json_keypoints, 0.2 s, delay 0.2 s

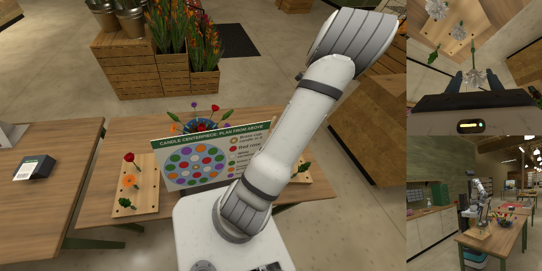R 368 -496 345, -32 -28 -90, 66 -75 0, 56. Base. Head -14 54. Camera -6 132 830, 57 -14 -81, -24 -97 0
{"arm": {"points": [406.2, -462.5, 453.7, 342.6, -467.4, 345.1, 392.9, -525.0, 345.1]}, "base": [0.0, 0.0, 0.000], "head": [-0.239, 0.940]}

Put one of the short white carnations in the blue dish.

{"arm": {"points": [442.3, -382.1, 494.6, 382.2, -385.7, 384.4, 430.7, -441.5, 384.5]}}
